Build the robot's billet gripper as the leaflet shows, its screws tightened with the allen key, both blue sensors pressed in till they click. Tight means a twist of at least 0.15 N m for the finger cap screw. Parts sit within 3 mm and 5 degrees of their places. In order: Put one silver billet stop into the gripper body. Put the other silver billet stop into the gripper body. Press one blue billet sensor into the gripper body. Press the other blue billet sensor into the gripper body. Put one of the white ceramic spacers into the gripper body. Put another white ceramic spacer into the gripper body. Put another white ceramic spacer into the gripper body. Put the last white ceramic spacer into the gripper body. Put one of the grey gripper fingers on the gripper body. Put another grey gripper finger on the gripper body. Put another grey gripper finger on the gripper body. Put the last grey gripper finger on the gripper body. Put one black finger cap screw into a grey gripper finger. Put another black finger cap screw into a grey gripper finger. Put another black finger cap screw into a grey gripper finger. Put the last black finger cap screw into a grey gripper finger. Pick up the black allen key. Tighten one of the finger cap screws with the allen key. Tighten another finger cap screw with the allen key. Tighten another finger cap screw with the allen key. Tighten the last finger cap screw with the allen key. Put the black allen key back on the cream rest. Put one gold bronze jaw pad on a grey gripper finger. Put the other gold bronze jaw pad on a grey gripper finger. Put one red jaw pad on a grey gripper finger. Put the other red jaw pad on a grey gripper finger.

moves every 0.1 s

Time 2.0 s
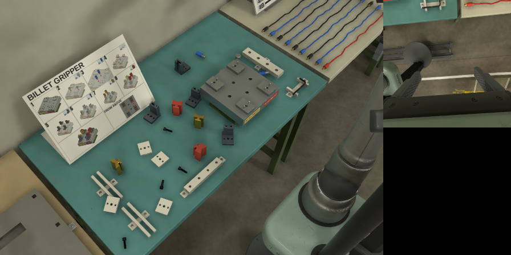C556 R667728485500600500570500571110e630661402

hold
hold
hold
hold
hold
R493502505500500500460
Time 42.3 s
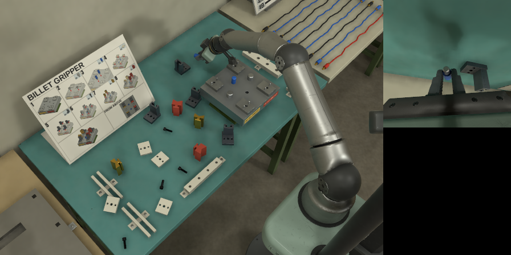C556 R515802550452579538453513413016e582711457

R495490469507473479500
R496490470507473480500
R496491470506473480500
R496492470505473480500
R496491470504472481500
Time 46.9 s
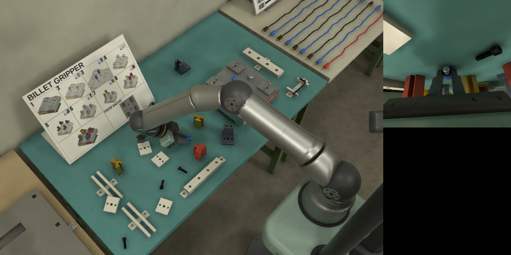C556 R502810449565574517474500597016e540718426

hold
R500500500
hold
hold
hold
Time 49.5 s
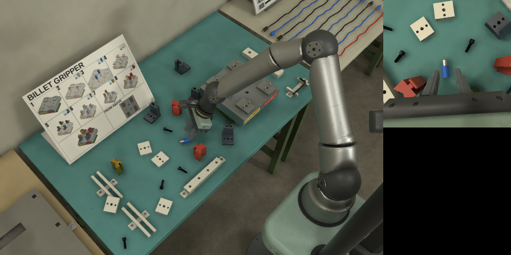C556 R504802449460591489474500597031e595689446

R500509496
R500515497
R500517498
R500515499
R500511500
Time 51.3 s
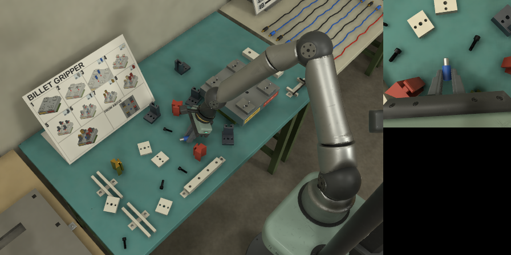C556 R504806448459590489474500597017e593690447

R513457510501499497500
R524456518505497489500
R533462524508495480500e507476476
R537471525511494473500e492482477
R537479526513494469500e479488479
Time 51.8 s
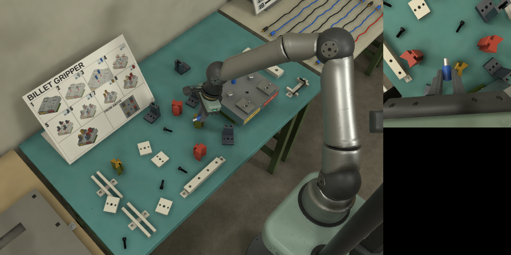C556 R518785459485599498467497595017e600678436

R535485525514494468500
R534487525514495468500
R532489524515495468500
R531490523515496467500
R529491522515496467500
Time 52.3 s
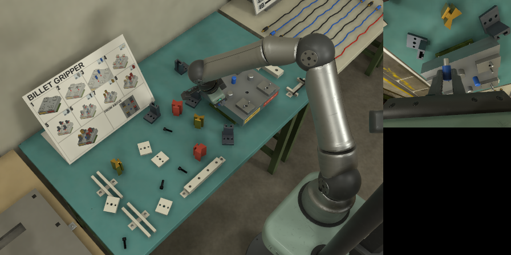C556 R536778472541588525456496590017e584679431

R528492522515496467500
R531492524515497467500
R535494527514498470500e477521509
R537502529510498479500e491516513
R536511528505499488500e501511513
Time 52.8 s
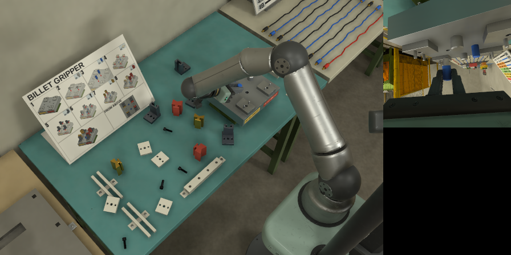C556 R554775486577547544450499587017e572688434

R526514519e503509511
R512514509
R504509503
R502504502
hold
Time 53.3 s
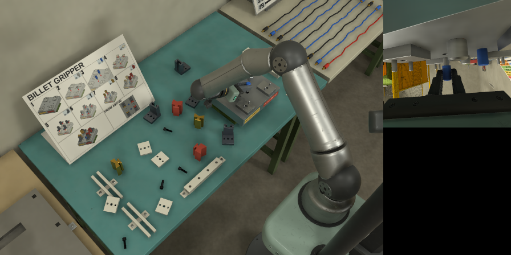C556 R562781491578543545450500587017e573691438

hold
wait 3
R499500499
hold
hold
hold
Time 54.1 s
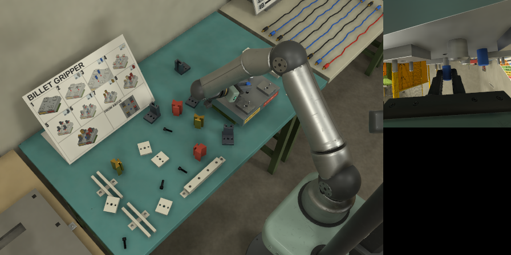C556 R562781491578543545450500587017e573691438

R501504500
R501507501501500499500
R501509501
R500510500
R500512500
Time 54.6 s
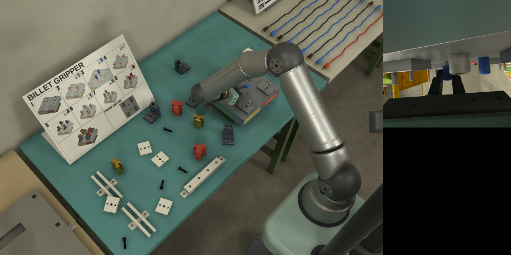C556 R562785491579542546450500587017e571693439

R500513500
R500508500
R500506500
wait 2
R500504500
R500502500
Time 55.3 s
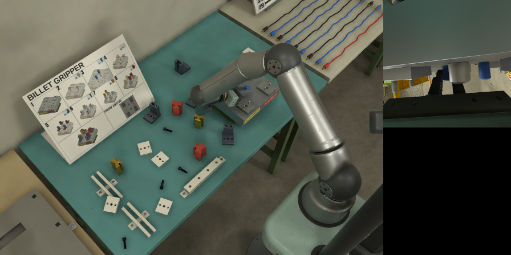C556 R562787491579541546450500587017e570695440

R500500500
R500498500
hold
hold
R500498500500500501511
hold
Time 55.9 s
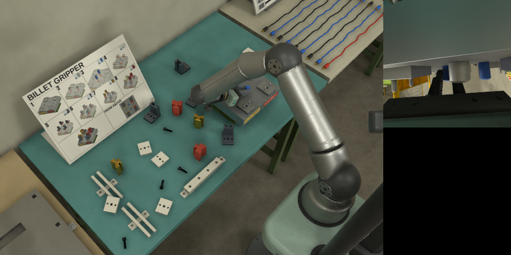C556 R562786492579542546450500587024e571694440

hold
hold
hold
hold
R499492499500500500538
R496483497
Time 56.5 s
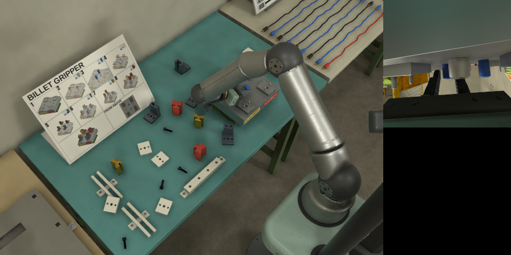C556 R562785491578542545450500587038e571693439

R485480488
R472482479500500501500e493494489
R461489470502502506500e488498490
R456499466503505511500e485501490
R458506467505509519500e490499491
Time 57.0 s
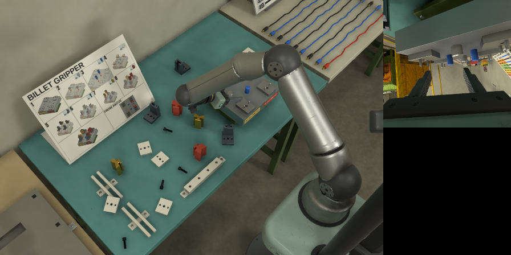C556 R548777481576547545452494588066e567690433

R462509471506512525500
R466510474506515528500
R467512475505517528500
R468512476504518527500
R467512476502519526500
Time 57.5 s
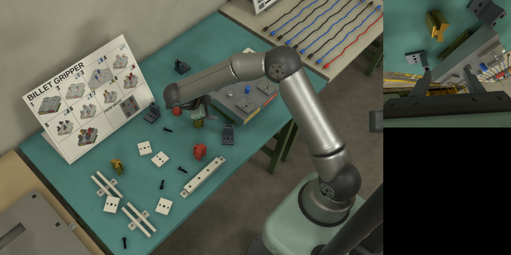C556 R526783464555578532491468594066e567687429

R467512476500520525500
R468512476499521524500e506497501
R468512476498522524500e506498502
R467513475497523523500e505498502
R465513474495523522500
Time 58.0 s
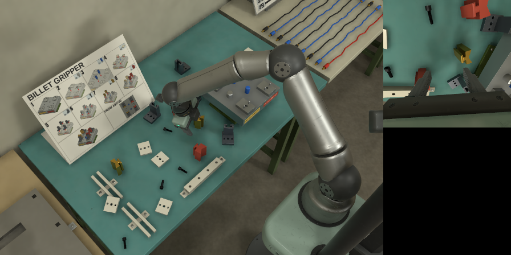C556 R508790450524596514543477587066e569685429

R463514473493523520500
R459517470493519516500
R456520467495513511500
R460520469497507506500
R467518474
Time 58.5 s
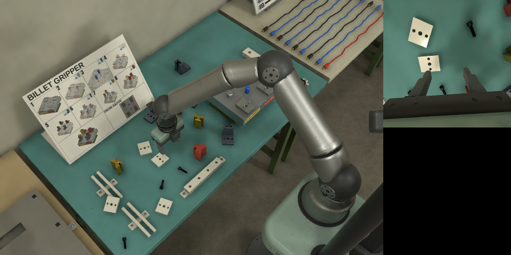C556 R486800433501600500571499571066e561691428

R478515483500500501500e481516497
R487511490
R495506496
R498502498
R499501499
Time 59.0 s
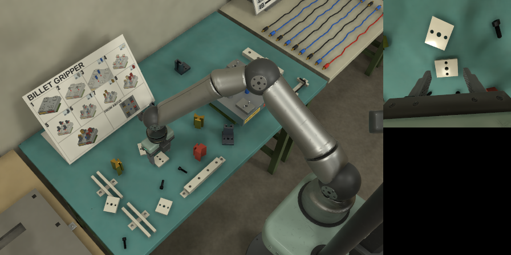C556 R479805428500600500571500571066e554696426

hold
hold
hold
R500507501
R500514501
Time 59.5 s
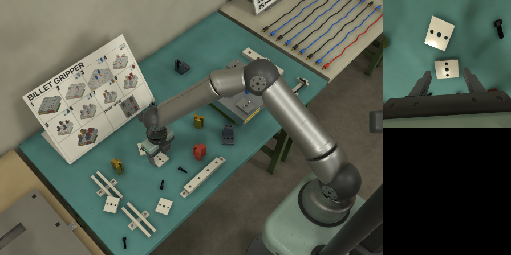C556 R479807428500600500571500571066e554697427

R500516500
R500514500
R500509500
hold
hold
hold
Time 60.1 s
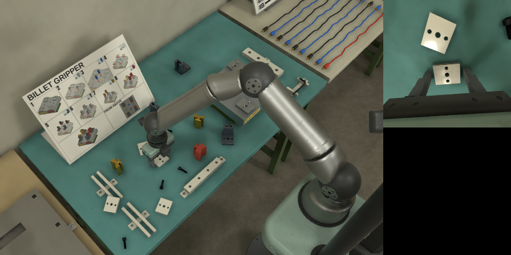C556 R479812428500600500571500571065e552700427

R500500501500500500460
R500500501500500500460
R500500500500500500460
R500500500500500500490
R500500500500500500490
R500500500500500500490
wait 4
R501490501
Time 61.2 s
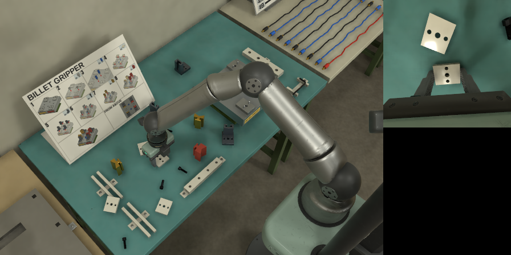C556 R479811428500600500571500571052e552700427

R503480504500501500500
R511472513500505500500
R520467525500510500500
R528467536499517500500e531478508
R533471543500523500500e532480508
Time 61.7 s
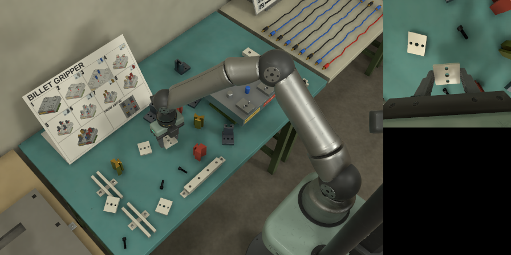C556 R489795441500600500584501555052e563690428

R536476547500525499500
R537478547500525500500
R538481549500526500500
R539484549500526499500
R538486549500525499500
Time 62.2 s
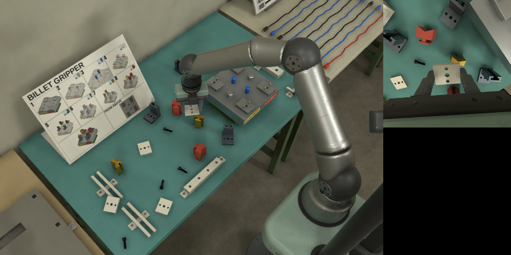C556 R509784468500600500600500509052e578682431

R538486549500525500500e521497509
R538487550500525500500
R539490550500525500500
R539492550500525500500
R539492551501525500500
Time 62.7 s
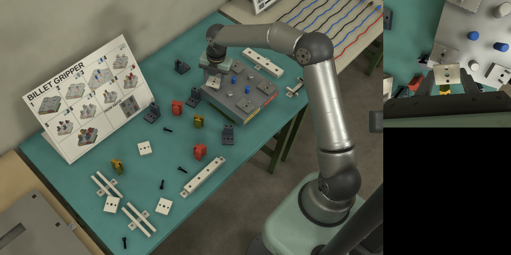C556 R531778496500600499592500461052e587682436

R539494550501525500500
R538497549500524500500e511514519
R535501545500520500500e511517521
R530505539500514500500
R520508526501508499500
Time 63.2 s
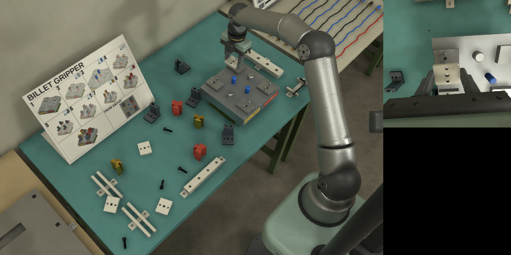C556 R549779520500600499572500430052e593689446

R512510515
R504506506
R502502502
hold
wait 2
R499503500500500501500
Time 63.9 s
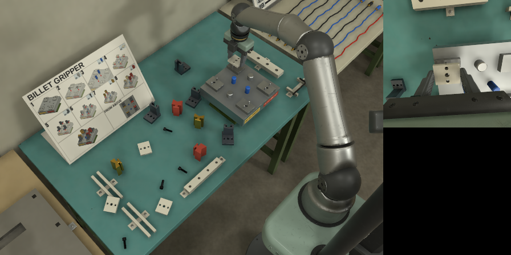C556 R551781522500600500571500430052e593692448

R498506500
R499508500
R499509500
R500510500
R500511500
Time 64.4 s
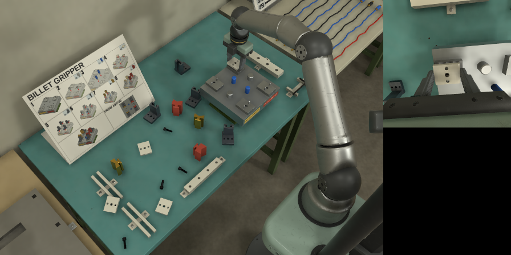C556 R551786522500600500571500430052e593693449

R500506500
hold
hold
R500500500500500500510
hold
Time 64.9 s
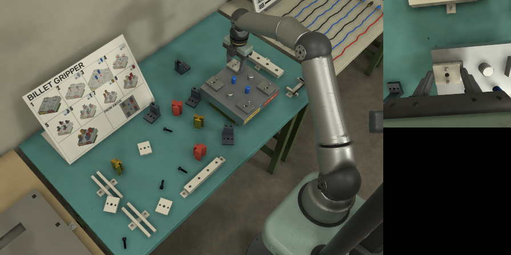C556 R551787522500600500571500430062e593694450

hold
hold
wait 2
R499491499
R496483497
R483482485500497500500
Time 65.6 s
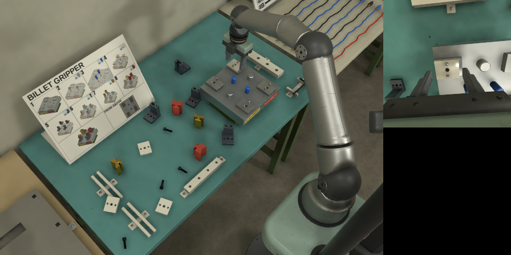C556 R550783522500600500571500430062e593692448

R470488472499494500500
R460494462500489500500e489488485
R456500458500484500500e487490486
R454504457500482500500e483493487
R453506457500482500500e482496488
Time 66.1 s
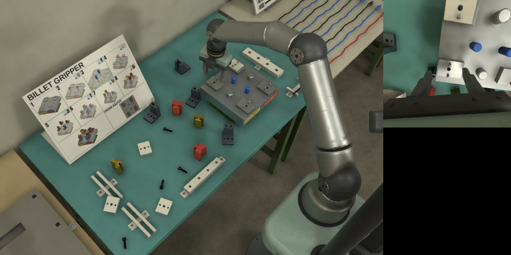C556 R526781499500600500587500451062e586686440

R455507457500482500500
R455508457500482500500
R454510457500483500500
R454511457500483500500
R455512457500482500500e476510494
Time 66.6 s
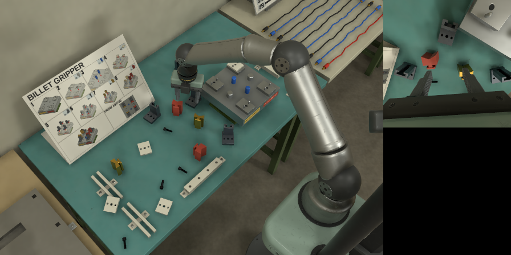C556 R501786475500600500599500483062e573688434

R455513457500482500500
R455514458500482500500
R454515457500482500500
R455517458500482500500
R457518460500483500500
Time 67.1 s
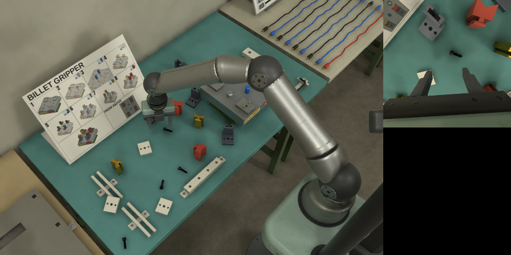C556 R476795451501600500598499518062e557697430

R462520464500486500500e472524492
R467521469500490501500
R478518480500495501500
R489514489
R496508496
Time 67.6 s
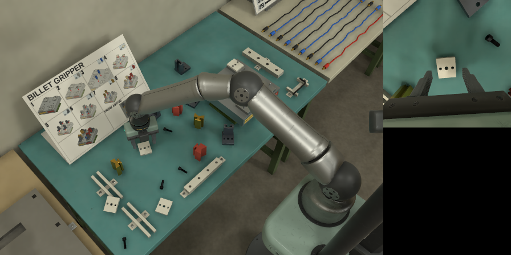C556 R464804439500600500595500530062e545707425

R498503499
hold
hold
R500500500500500500496
hold
R500502500
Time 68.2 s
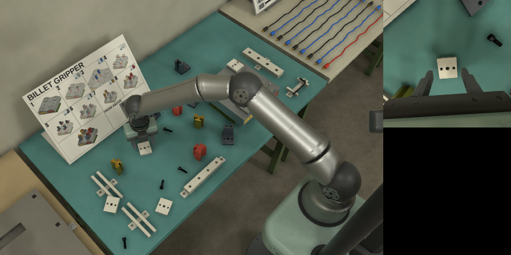C556 R463805439500600500595500530058e544708425

R501507501500499500500
R501513501
R501516501
R500515500
R500509500
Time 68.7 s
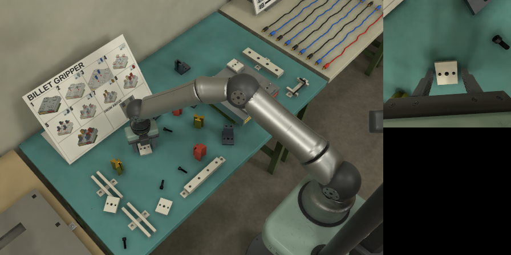C556 R464811440500600500595500531058e543711426

hold
R500500500
hold
R500500500499500500460
R500500500499500500460
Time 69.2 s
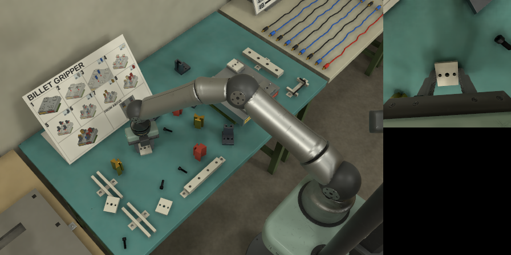C556 R464812440500600499595500531043e543711426

R500500500500500500460
R500500500501500500490
R500500500500500500490
R500500500500500500490
hold
hold
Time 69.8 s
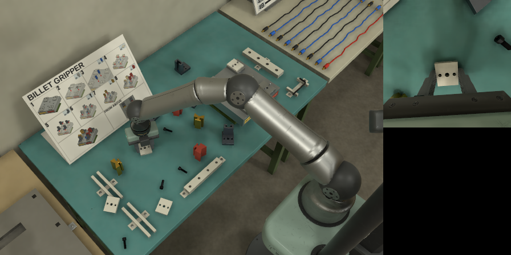C556 R464812440500600500595500531043e543711426

hold
hold
R501491501
R504482504
R515474514500498500500
R526472524500495500500
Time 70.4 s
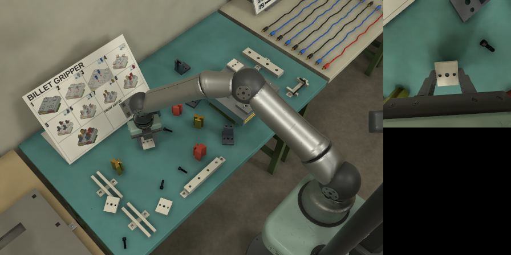C556 R467805442500600500595500532043e546706427

R534470532499493500500e533476517
R539472536499491499500e536479519
R543474539500490499500e537479516
R543476539500490500500e537480514
R543478540500490500500e536484513
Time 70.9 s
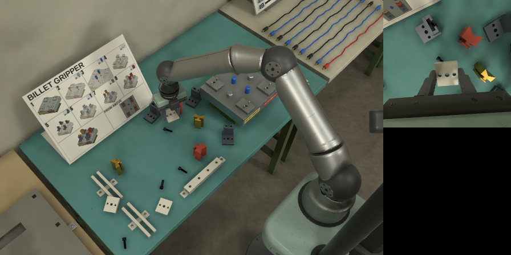C556 R490789464500600500587501550043e566694436

R544480541500490499500
R545482540500490499500
R545483540500491500500
R545486542500491500500
R544489541500491500500e530499512
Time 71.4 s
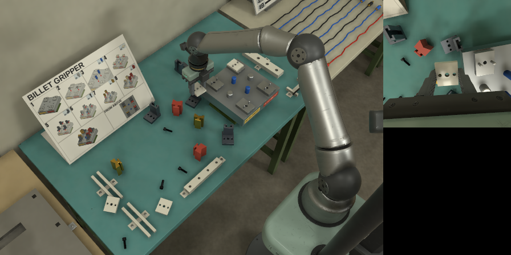C556 R515780487500600500576500565043e584688441

R541493538500492500500e527502512
R536498533500494500500e521503510
R524504522500496499500e513504508
R513508511
R505507504
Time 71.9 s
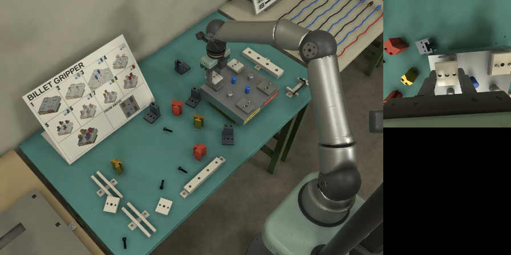C556 R529781500500600499570500571043e594690447

R502503502
hold
hold
hold
R500503500501500501500
R500507500
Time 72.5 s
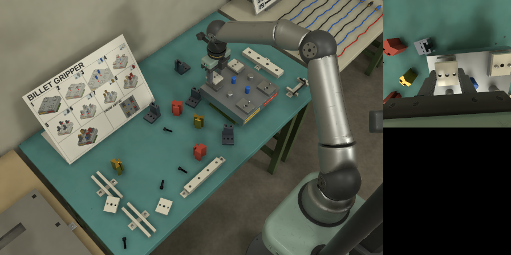C556 R529782500500600500570500571043e595690447

R500508500
R499508500
R500509500
R500510500
R500507499
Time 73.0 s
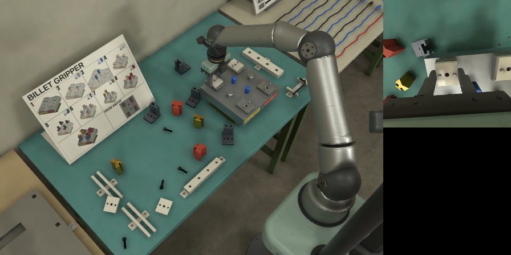C556 R529787500500600500571500571043e594691448

hold
R500501500
hold
R500501500500500500511
hold
hold
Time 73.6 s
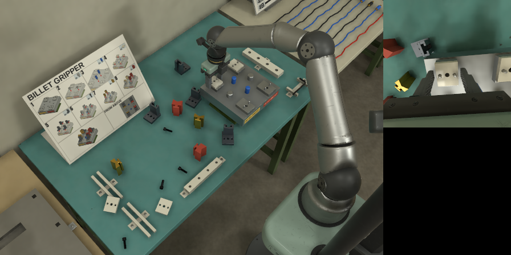C556 R529787500500600500571500571054e594692448

R500500500
hold
hold
R500490500500500500512
R499479498
R496467489500499500500
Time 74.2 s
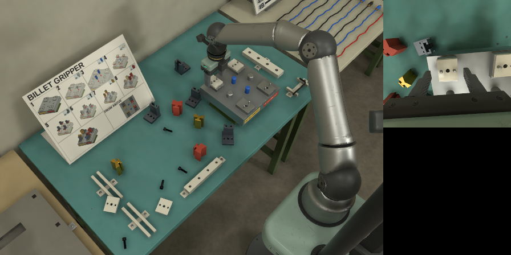C556 R529781499500600500570500571066e594690447

R492460479500497500500
R486464464500495500500
R480475450500494500500e500478475
R478488443500494500500e497482477
R477498441499494500500e493485478
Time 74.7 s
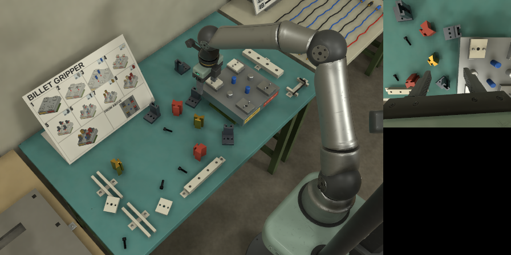C556 R520767475499600501563500578066e594678434

R476505440499494500500e490489481
R476510440500493500500e488492484
R478514441500493500500e485495486
R478517442499494500500e482498489
R477519442499494500500e480502491
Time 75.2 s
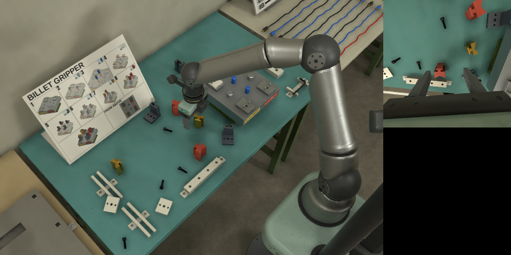C556 R507774442499600500553500585066e587674425

R477520443500493500500e477504491
R478522443500493500500e474506492
R479523444500494500500
R479525445499494500500
R478526444499493500500
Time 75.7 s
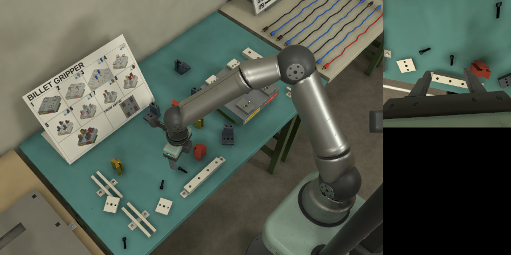C556 R495787411500600500542500591066e572678420

R478527445500494500500
R479528447500494500500
R482527452500495500500e467519487
R484524459500497501500e472519488
R489519471500498501500e480514490
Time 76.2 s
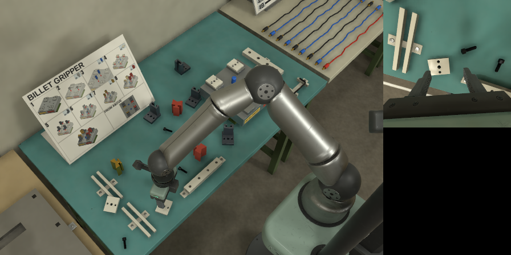C556 R486801386500600500534500594066e553688412

R494513483e487509493
R497507493e493504497
R499503497e498502499
hold
hold
